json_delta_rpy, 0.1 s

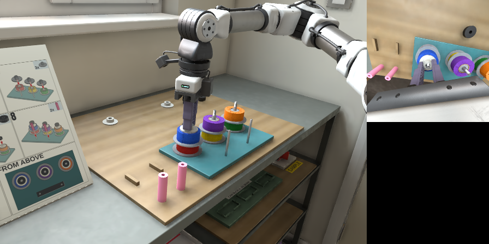R 612 149 96, 0 0 -100, 40 -91 0, 20. Base. Camera 185 676 404, 59 -70 -41, -74 -67 7

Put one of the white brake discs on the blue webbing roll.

{"arm": {"position": {"x": 0.0, "y": 0.0, "z": -0.5}, "grip": 0.33}}
